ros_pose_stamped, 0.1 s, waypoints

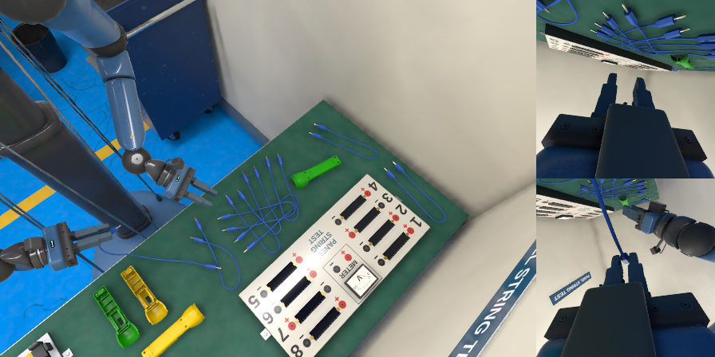R 257 43 225, 18 94 -29, -98 19 0, 12. L 284 305 119, 72 49 -49, -56 83 0, 27. Base. Camera 685 224 1011, -35 26 -90, 60 80 -1
right_pose: {position: {x: 0.2570, y: 0.0432, z: 0.2252}, orientation: {x: -0.513, y: 0.619, z: 0.379, w: 0.457}}
right_gripper: {position: 0.0124}
left_pose: {position: {x: 0.2835, y: 0.3055, z: 0.1187}, orientation: {x: -0.255, y: 0.826, z: 0.147, w: 0.481}}
left_gripper: {position: 0.0268}
base: {forward: 0.0000, left: 0.0000, turn_left: 0.000}

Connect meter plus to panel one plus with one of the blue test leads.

right_pose: {position: {x: 0.2565, y: 0.0442, z: 0.2258}, orientation: {x: -0.515, y: 0.614, z: 0.382, w: 0.460}}
right_gripper: {position: 0.0002}
left_pose: {position: {x: 0.2940, y: 0.2979, z: 0.1117}, orientation: {x: -0.256, y: 0.826, z: 0.145, w: 0.480}}
left_gripper: {position: 0.0338}
base: {forward: -0.0001, left: 0.0000, turn_left: 0.000}
